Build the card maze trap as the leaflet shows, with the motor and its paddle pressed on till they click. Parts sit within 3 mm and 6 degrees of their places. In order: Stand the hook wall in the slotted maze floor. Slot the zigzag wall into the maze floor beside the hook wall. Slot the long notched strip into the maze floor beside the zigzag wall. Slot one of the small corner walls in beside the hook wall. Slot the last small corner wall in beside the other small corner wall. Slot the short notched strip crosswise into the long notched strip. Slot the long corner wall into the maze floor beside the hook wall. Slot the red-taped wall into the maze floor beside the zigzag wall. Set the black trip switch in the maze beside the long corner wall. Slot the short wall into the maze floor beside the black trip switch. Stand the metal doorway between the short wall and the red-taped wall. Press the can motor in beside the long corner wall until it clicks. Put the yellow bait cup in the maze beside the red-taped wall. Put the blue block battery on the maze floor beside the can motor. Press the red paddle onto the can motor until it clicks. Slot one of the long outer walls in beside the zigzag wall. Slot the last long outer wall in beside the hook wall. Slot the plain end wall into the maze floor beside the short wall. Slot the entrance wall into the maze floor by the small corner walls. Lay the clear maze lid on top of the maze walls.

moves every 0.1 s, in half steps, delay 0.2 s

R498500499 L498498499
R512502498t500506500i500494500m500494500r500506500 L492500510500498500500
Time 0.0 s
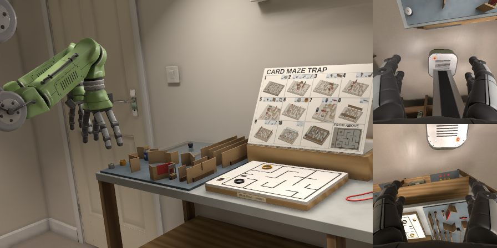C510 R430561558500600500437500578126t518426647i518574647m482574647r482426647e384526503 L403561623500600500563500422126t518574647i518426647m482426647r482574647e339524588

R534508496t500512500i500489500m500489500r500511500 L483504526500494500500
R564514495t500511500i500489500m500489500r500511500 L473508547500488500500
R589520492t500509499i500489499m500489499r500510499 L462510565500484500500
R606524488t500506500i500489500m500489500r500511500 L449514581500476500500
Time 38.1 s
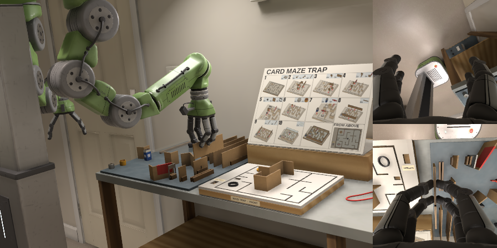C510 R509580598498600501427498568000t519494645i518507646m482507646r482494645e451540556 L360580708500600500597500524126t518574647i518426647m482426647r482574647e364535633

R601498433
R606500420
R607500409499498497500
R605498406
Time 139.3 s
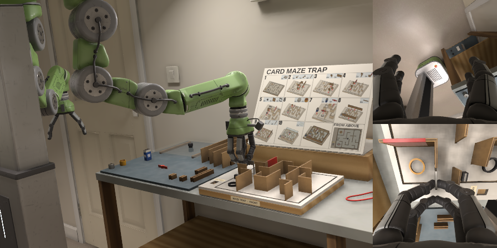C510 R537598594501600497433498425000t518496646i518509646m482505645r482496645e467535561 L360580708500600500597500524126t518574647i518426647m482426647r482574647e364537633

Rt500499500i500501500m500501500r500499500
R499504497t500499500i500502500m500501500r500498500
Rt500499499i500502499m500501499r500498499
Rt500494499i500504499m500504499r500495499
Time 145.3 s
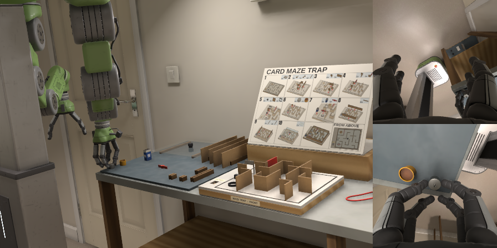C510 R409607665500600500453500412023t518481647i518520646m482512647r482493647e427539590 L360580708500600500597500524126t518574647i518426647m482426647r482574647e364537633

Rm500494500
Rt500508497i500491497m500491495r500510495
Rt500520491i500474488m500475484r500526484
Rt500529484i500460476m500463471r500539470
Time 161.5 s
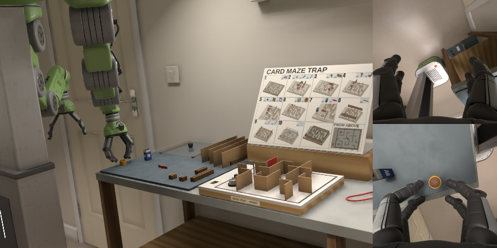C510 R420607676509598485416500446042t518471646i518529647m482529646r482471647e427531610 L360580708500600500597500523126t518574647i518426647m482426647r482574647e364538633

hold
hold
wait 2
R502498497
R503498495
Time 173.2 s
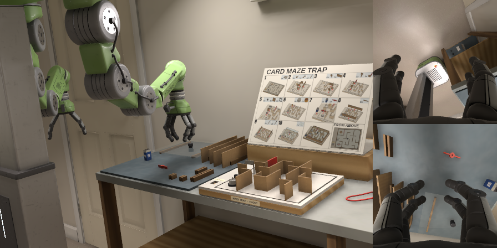C510 R477586663499600496416501554039t518473647i518528647m482527646r482473646e454538594 L360580708500600500597500524126t518574647i518426647m482426647r482574647e364538633

R399506583505520499500
R407518578505518499500
R429530559505512499500
R462542531504508500500
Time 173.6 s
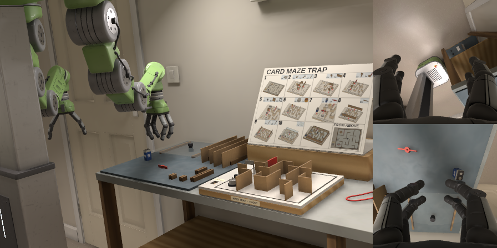C510 R456588681500600498425501566039t518473647i518528647m482527646r482473646e446534606 L360580708500600500597500524126t518574647i518426647m482426647r482574647e364538633

R485538510
hold
R500504496
hold
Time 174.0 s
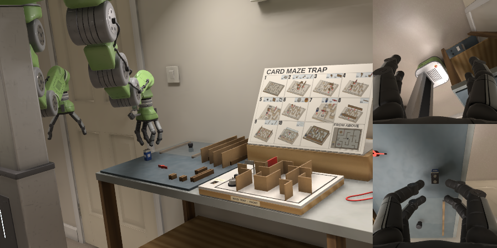C510 R451595686500600499427501569039t518473647i518528647m482527646r482473646e444533609 L360580708500600500597500524126t518574647i518426647m482426647r482574647e364538633

hold
hold
hold
hold
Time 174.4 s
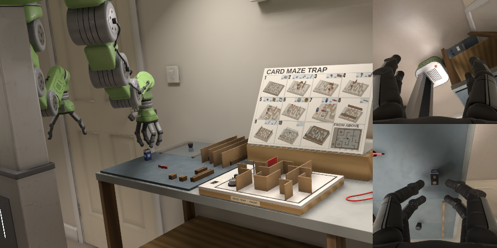C510 R451595686500600500427500569039t518473647i518528647m482527646r482473646e444534609 L360580708500600500597500524126t518574647i518426647m482426647r482574647e364538633

R502498497
hold
R502498497
hold
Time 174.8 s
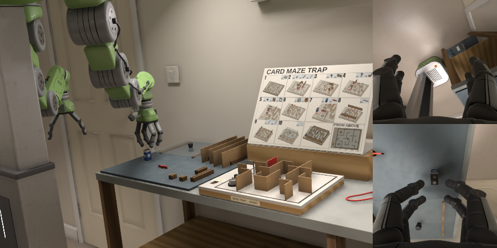C510 R451595686500600500427500569039t518473647i518528647m482527646r482473646e444534609 L360580708500600500597500524126t518574647i518426647m482426647r482574647e364538633

hold
R500514496t500502499i500497499m500498500r500502500
R499528495t500505499i500494499m500495499r500505499
R499532495500502500500t500502500i500498500m500498500r500501500
R498524496t500504499i500495499m500495499r500505499
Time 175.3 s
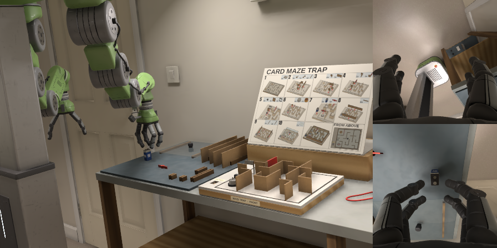C510 R451598685500600500427500569035t518475646i518526646m482526646r482474646e444534608 L360580708500600500597500524126t518574647i518426647m482426647r482574647e364538633

Rt500499501i500501501m500501501r500499501
R499502497t500499500i500501500
hold
Ri500501500m500501500
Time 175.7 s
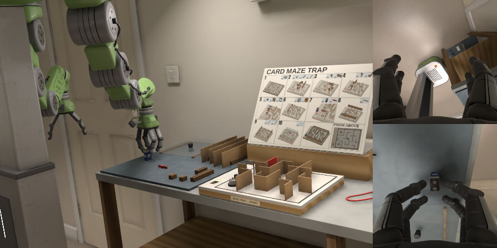C510 R451601685500600500428500569034t518475647i518525646m482525647r482475647e444534608 L360580708500600500597500524126t518574647i518426647m482426647r482574647e364538633

Rt500503500i500497500m500497500r500503500
Rt500505500i500496500m500494500r500505500
Ri500495500r500505500
Rt500505500i500495500m500494500r500505500
Rt500505500i500495500m500494500r500505500
Rt500505500i500495500m500494500r500505500
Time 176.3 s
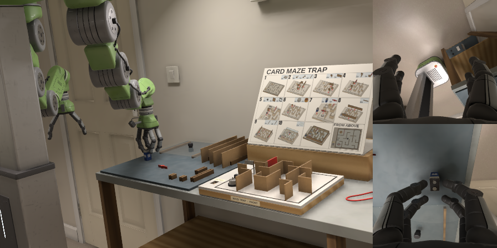C510 R451601685500600500428500569025t518480646i518521646m482520647r482479647e444534608 L360580708500600500597500524126t518574647i518426647m482426647r482574647e364538633

Rt500505500i500495500m500494500r500505500
Rt500505500i500495500m500494500r500505500
Rt501500500i500501500m500494500r500505500
Rt500499500i500501500m500494500r500505500
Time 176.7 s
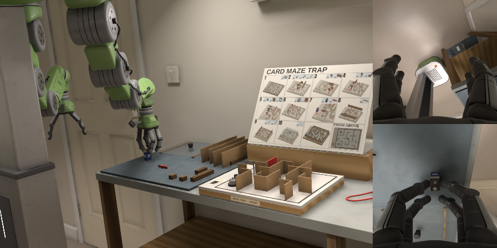C510 R451601685500600500428500569015t518485647i518516647m482512647r482486647e444534608 L360580708500600500597500524126t518574647i518426647m482426647r482574647e364538633

Rm500494500r500505500
Ri500499500r500506500
Rr500506500
Rt500505498i500493498m500493497r500506497
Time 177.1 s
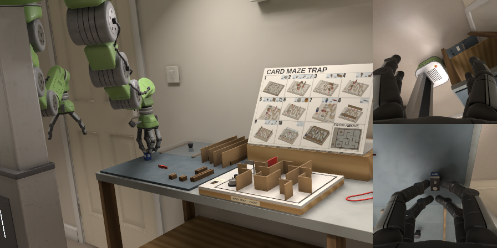C510 R451601685500600500428500569017t518484647i518517647m482506647r482491647e444534608 L360580708500600500597500524126t518574647i518426647m482426647r482574647e364538633

Rt500513495i500483493m500483491r500515492
Rt500519492i500475488m500475485r500523486
Rt500519491i500474487m500474484r500524485
Ri500474487r500524486
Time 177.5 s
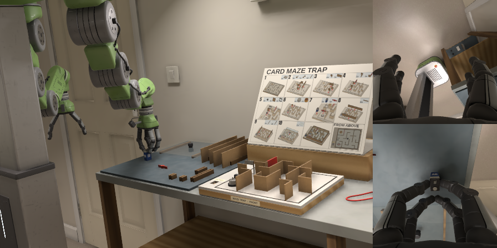C510 R451601685500600500428500569013t518486646i518515646m482505647r482494646e444534608 L360580708500600500597500524126t518574647i518426647m482426647r482574647e364538633

hold
Rt500517492
hold
R500496496
R500482496
R501464498
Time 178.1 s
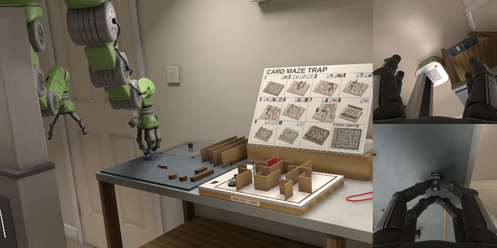C510 R451601685500600500428500569012t518487646i518515646m482504646r482494646e444535608 L360580708500600500597500524126t518574647i518426647m482426647r482574647e364538633

R501438498
R503420490
R522418466
R543432437
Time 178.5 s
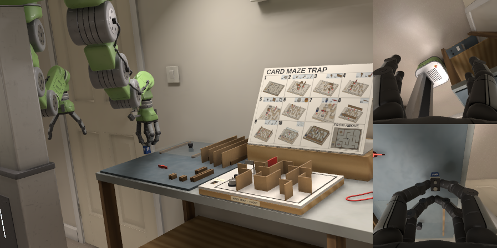C510 R452588684500600501428499569012t518487646i518515646m482504646r482494646e444534608 L360580708500600500597500524126t518574647i518426647m482426647r482574647e364538633

R562460411
R575484398498498499500
R579498391
R580502389
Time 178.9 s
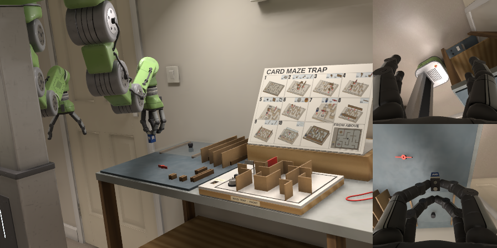C510 R463580669500600501427499569011t518487646i518515646m482504646r482494646e448539595 L360580708500600500597500524126t518574647i518426647m482426647r482574647e364538633

R579502391
R579502391
R579502391
R578502388
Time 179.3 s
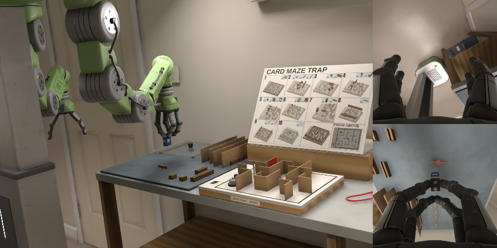C510 R479580647500600501427499568011t518487646i518515646m482504646r482494646e451543578 L360580708500600500597500524126t518574647i518426647m482426647r482574647e364538633

R578500388498498499500
R578500388
R576502387
R569502387
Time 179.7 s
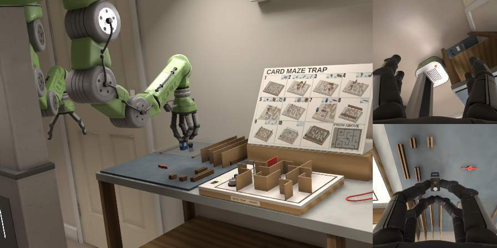C510 R495580624500600502427499568011t518487646i518515646m482504646r482494646e452544565 L360580708500600500597500524126t518574647i518426647m482426647r482574647e364538634

R556500398
R543500409
R529502422
R518502432
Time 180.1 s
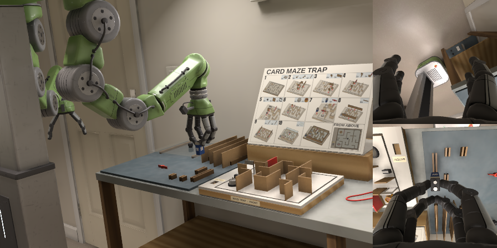C510 R508581603500600501427499568011t518487646i518515646m482504646r482494646e450544557 L360580708500600500597500524126t518574647i518426647m482426647r482574647e364538634

R510500441
R508500447
R505502447
R504502449
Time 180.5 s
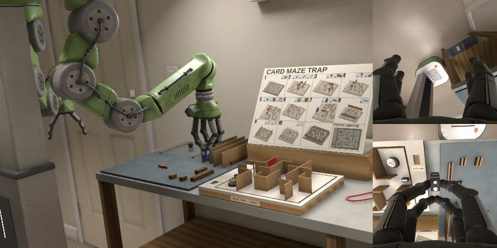C510 R511581589500600501426500568011t518487646i518515646m482504646r482494646e448543553 L360580708500600500597500524126t518574647i518426647m482426647r482574647e364538634

R502506448
R502510453
R501522462
R502534473
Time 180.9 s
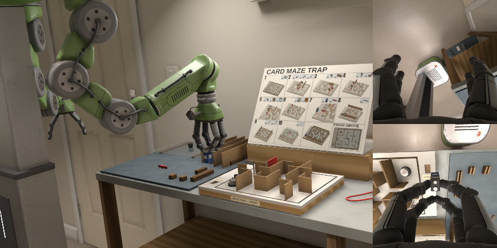C510 R511583579500600501427500568011t518487646i518515646m482504646r482494646e444544550 L360580708500600500597500524126t518574647i518426647m482426647r482574647e364538634

R501542487500498500500
R499546495
R499542497
R499534497
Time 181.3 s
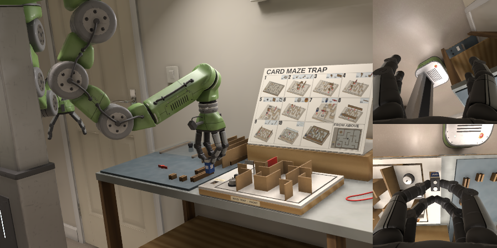C510 R512591577500600501426499567011t518487646i518515646m482504646r482494646e442548549 L360580708500600500597500524126t518574647i518426647m482426647r482574647e364538634

R498518499
hold
hold
hold
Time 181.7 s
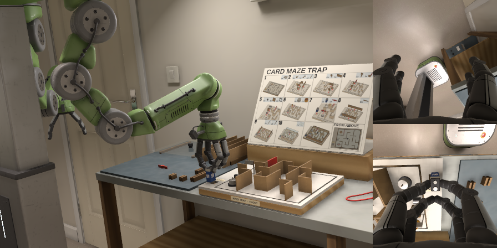C510 R512595577500600501426500567011t518487646i518515646m482504646r482494646e442550549 L360580708500600500597500524126t518574647i518426647m482426647r482574647e364538634

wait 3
R497500498
hold
Re496466500
Re497466501
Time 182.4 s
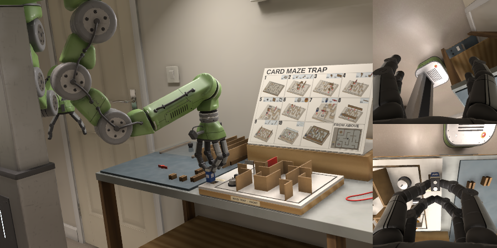C510 R511596577500600501426500567011t518487646i518515646m482504646r482494646e441550548 L360580708500600500597500524126t518574647i518426647m482426647r482574647e364538634

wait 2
R501498498
R505500499
R508500498499502502500
R510500499
R512500500
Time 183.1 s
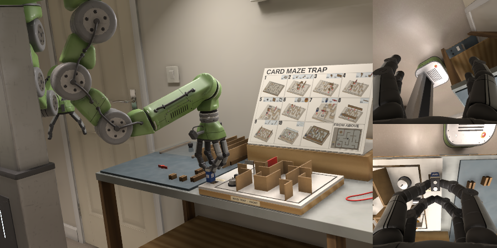C510 R512596577500600501426500567011t518487646i518515646m482504646r482494646e443550549 L360580708500600500597500524126t518574647i518426647m482426647r482574647e364538634

R508502498
R504502498
R501504498
R499504497
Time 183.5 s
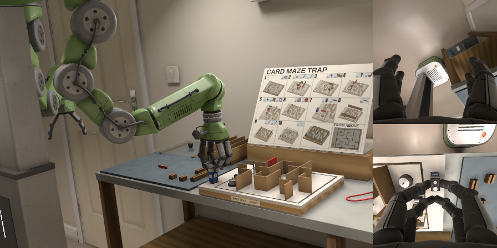C510 R514596577499600500427499568011t518487646i518515646m482504646r482494646e444550550 L360580708500600500597500524126t518574647i518426647m482426647r482574647e364538634

R499504497
R498506499
R498506499
R498506499
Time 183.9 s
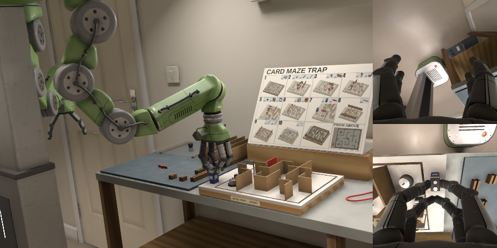C510 R514597577499600500427499568011t518487646i518515646m482504646r482494646e444551549 L360580708500600500597500524126t518574647i518426647m482426647r482574647e364538634

R499506497
hold
hold
R498500499
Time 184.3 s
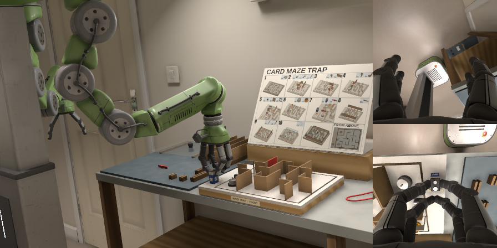C510 R514599577499600500427500568011t518487646i518515646m482504646r482494646e444551549 L360580708500600500597500524126t518574647i518426647m482426647r482574647e364538634

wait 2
Rt500510496i500485494m500485493r500514493
Rt500501500i500498500m500498500r500501500
Rt500499500i500501500m500501500r500499500
Rt500499500i500501500m500501500r500499500
Rt500498499i500502499m500502499r500499499
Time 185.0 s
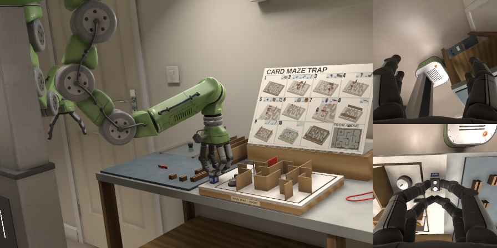C510 R514599577499600500427500568015t518486647i518517647m482506647r482492646e444551549 L360580708500600500597500524126t518574647i518426647m482426647r482574647e364538634

Rt500498499i500502499m500502499r500498499
Rt500492500i500508500m500511500r500489500
Rt500490500i500509500m500516500r500486500
Rt500494501i500506501r500488501
Ri500501500m500509500
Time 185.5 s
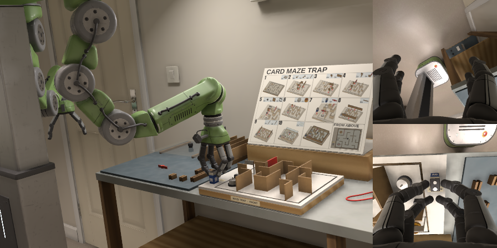C510 R514599577499600500427499568029t518478646i518523646m482514646r482484646e444551549 L360580708500600500597500524126t518574647i518426647m482426647r482574647e364538634

hold
Rr500498500
Ri500499500
hold
R499490497
R499472497
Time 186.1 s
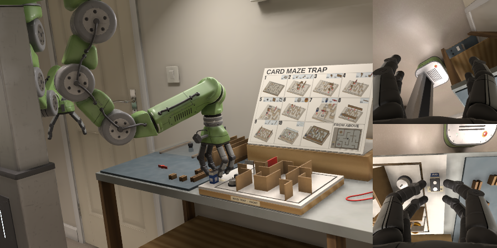C510 R514599577499600500427499568031t518476647i518524646m482523646r482477646e444551549 L360580708500600500597500524126t518574647i518426647m482426647r482574647e364538634

R499456502
R498452508500498500500
R496460519500492500500
R493472533502488501500
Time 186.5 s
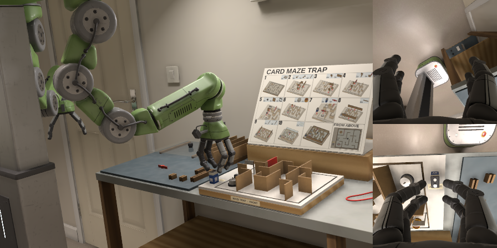C510 R514593578500600500426500568031t518476647i518524646m482523646r482476646e445548550 L360580708500600500597500524126t518574647i518426647m482426647r482574647e364538634

R490484545502484501500
R490490550500482500500
R490494550500480500500
R487496550500478500500
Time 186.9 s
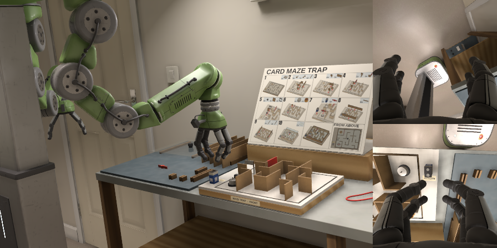C510 R512587587500600500419500559031t518476647i518524646m482523646r482476646e447546552 L360580708500600500597500524126t518574647i518426647m482426647r482574647e364538634

R485498554502474501500
R484498560502468501500
R475500571502460501500
R461500584501450498500
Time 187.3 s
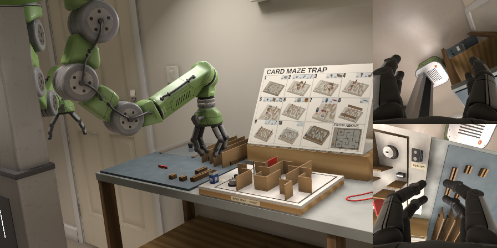C510 R510587597499600500411499546031t518476647i518524646m482523646r482476646e450545555 L360580708500600500597500524126t518574647i518426647m482426647r482574647e364538634

R445500593501438498500
R425498598502428501500
R409496598502422501500
R399498592503422499500
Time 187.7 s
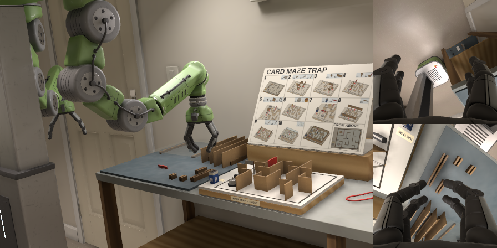C510 R501587615500600499400500507031t518476647i518524646m482523646r482476646e450544562 L360580708500600500597500524126t518574647i518426647m482426647r482574647e364538633

R395500587503426499500
R391502585502432501500
R402518575502442501500
R423546557503458502500
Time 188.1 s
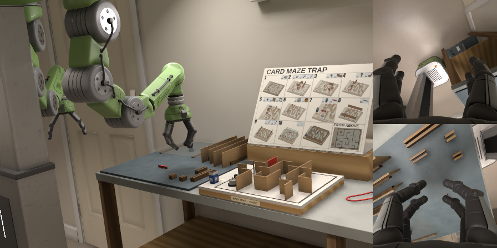C510 R480587635501600499411500454031t518476647i518524646m482523646r482476646e447543569 L360580708500600500597500524126t518574647i518426647m482426647r482574647e364538633

R451566537503474502500
R478566515
R495548501
R503524495
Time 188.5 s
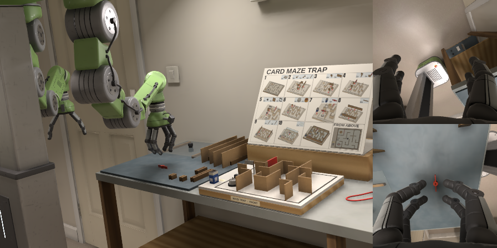C510 R465599647500600499427500432031t518476647i518524646m482523646r482476646e445546573 L360580708500600500597500524126t518574647i518426647m482426647r482574647e364538633

R503506495
hold
hold
hold
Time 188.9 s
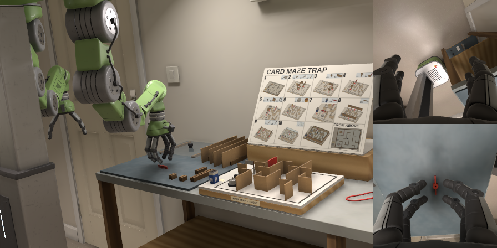C510 R465602646500600500427500432031t518476647i518524646m482523646r482476646e445548572 L360580708500600500597500524126t518574647i518426647m482426647r482574647e364538633

hold
hold
R502498497
hold
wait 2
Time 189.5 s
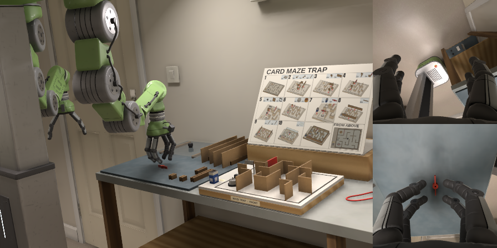C510 R466602646500600500427500432031t518476647i518524646m482523646r482476646e445548572 L360580708500600500597500524126t518574647i518426647m482426647r482574647e364538633

R499516497t500506499i500496500m500495500r500505500
R499530497499498502500
R499532497t500506500i500496500
R499524497t500504500i500496500m500495500r500505500
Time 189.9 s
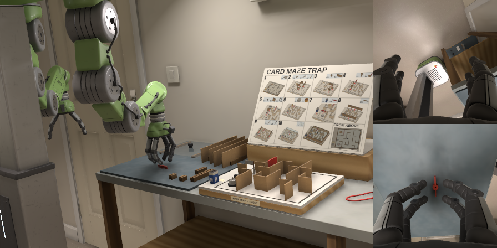C510 R465606646499600500427499431023t518481646i518521646m482520647r482480646e445549572 L360580708500600500597500524126t518574647i518426647m482426647r482574647e364538633

R499514497t500504500i500496500m500495500r500504500
Ri500496500r500504500
Rt500504499i500495498m500495498r500505498
Rt500510496i500485494m500486494r500515494
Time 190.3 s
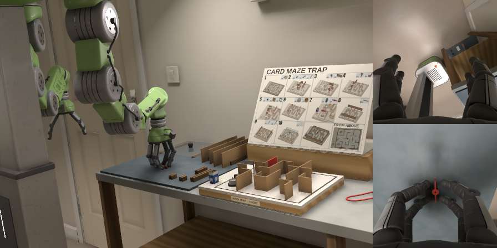C510 R465609646499600500427499431015t518485646i518517646m482515647r482484646e445549572 L360580708500600500597500524126t518574647i518426647m482426647r482574647e364538633

Rt500515493i500479490m500479490r500521490
Rt500511495i500484493m500484493r500516493
Rt500505498i500493498m500491497r500509497
hold
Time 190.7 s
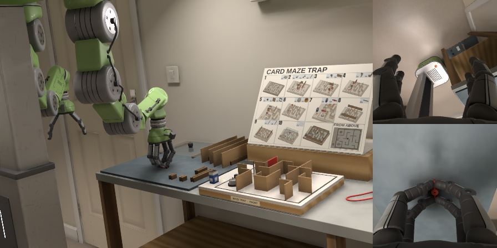C510 R465609646499600500427499431000t518492644i518507643m482507644r482493643e445549572 L360580708500600500597500524126t518574647i518426647m482426647r482574647e364538634

hold
Rm500491496
hold
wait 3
R499482497
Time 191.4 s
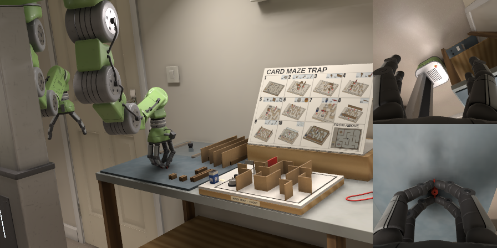C510 R465609646499600500427499431000t518492644i518507643m482507644r482493644e445549572 L360580708500600500597500524126t518574647i518426647m482426647r482574647e364538633

R499462497
R499436497
R506418494
R537418475
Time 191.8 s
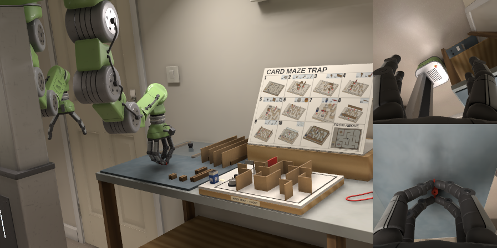C510 R465601646499600500427500431000t518492644i518507643m482507644r482493644e445548572 L360580708500600500597500524126t518574647i518426647m482426647r482574647e364538634

R571436453
R598464434498498499500
R612486426
R617498420498498499500
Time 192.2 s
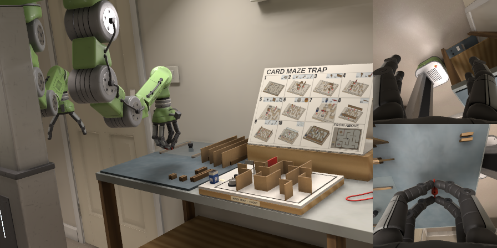C510 R481588636500600500428500431000t518492644i518507643m482507644r482493644e448543569 L360580708500600500597500524126t518574647i518426647m482426647r482574647e364538634

R616500419498498499500e525486480 Le500502500
R612498417498496499500
R607500409
R596500396499496497500
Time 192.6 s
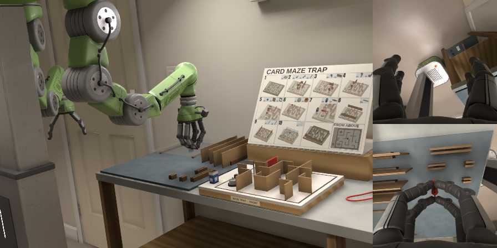C510 R504588620499600500429500429000t518492644i518507643m482507644r482493644e453541564 L360580708500600500597500524126t518574647i518426647m482426647r482574647e364538634

R583500386
R563500375498496499500
R544500371t500505498
R526500374498498499500m500490495
